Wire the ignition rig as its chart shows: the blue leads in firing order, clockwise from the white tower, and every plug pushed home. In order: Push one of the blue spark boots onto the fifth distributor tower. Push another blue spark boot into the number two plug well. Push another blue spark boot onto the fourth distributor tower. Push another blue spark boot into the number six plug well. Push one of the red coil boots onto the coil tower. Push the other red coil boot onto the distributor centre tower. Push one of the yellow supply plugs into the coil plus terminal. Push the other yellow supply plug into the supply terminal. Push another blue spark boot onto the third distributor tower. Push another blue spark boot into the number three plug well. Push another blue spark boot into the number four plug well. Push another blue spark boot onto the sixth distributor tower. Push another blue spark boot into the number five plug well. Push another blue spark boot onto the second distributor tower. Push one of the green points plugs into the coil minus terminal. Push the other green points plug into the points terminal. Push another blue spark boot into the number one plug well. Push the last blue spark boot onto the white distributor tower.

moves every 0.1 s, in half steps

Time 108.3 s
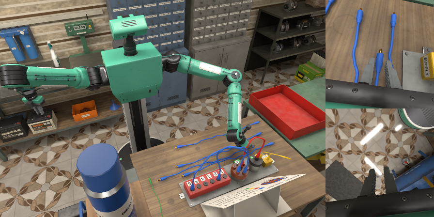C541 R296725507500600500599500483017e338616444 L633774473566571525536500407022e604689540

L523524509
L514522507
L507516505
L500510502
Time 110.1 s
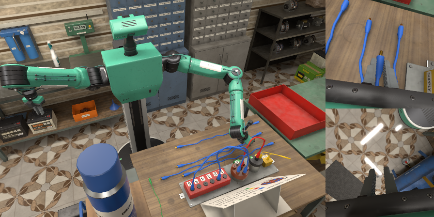C541 R296724507500600500599500483017e338616444 L634767480562572533547500412015e605687544

L480408537491452514500
L477424517483454524500
L478440501475460532500
L478450486469466534500
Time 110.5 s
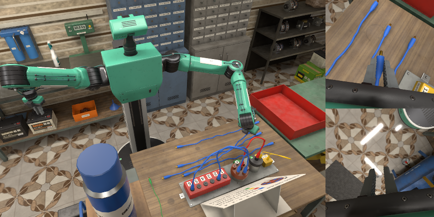C541 R296725507500600500599500483017e338616444 L629752483536586537572499431015e607680551

L478456474464468533500
L476458465460468534500
L473462455458470530500
L471464445457470528500
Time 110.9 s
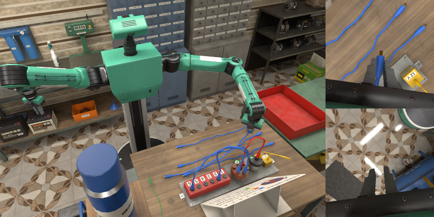C541 R296725507500600500599500483017e338616444 L624744474509598515586500449015e608677557

L471468435454470525500
L471472427454470523500e500494510
L469476419453472521500
L470478413451472517500
